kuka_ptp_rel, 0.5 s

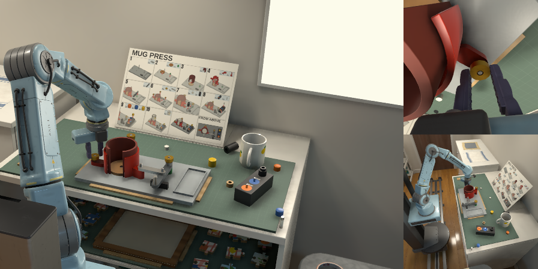R joints -44 29 -42 111 10 58 108, 506 95 922, 1 0 -100, -71 71 0, 25. Torso joints 442. Base. Camera -823 -572 1762, 86 22 -46, 27 -96 5

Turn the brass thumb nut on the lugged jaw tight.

PTP_REL {A1 4.69, A2 -1.06, A3 6.83, A4 -1.15, A5 -3.96, A6 -0.88, A7 -17.72}
GRIP(35.4)
